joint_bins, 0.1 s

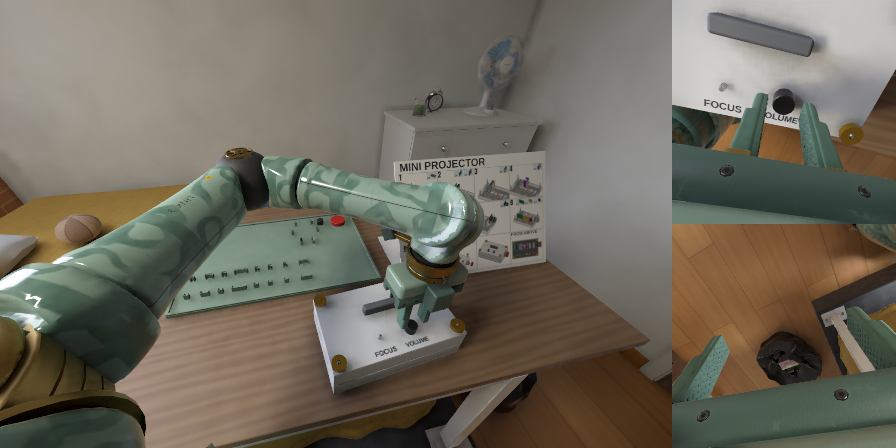R joints 65 85 -35 115 146 -137 47, 402 -442 981, 0 0 -100, -56 83 0, 110. L joints 105 29 -92 108 126 -107 -14, 469 89 904, 0 0 -100, 79 -61 0, 31. Torso joints 233. Base. Head 36 35. Camera 184 51 1283, 66 47 -58, 58 -81 0

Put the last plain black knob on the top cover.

128 128 128 128 128 127 129 255 132 135 126 130 126 132 145 71 128 128 128 128 128 128
